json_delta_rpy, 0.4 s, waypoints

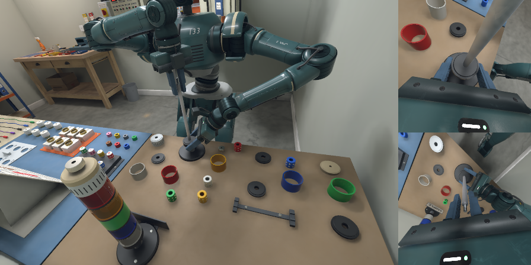R 389 102 274, -1 1 -100, -83 56 2, 20. L 389 104 51, 23 -70 -67, -95 -31 0, 55. Base. Camera 857 391 500, -71 -37 -60, -37 92 -13

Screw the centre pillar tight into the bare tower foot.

{"right": {"position": {"x": 0.1, "y": -0.7, "z": -0.2}, "rotation": {"roll": 0.3, "pitch": -0.1, "yaw": 10.7}, "grip": 0.00}, "left": {"position": {"x": 2.2, "y": -0.6, "z": 0.1}, "rotation": {"roll": -0.1, "pitch": -0.1, "yaw": 0.2}, "grip": 0.41}, "base": {"forward": -0.2, "left": 0.0, "turn_left": 0.0}}
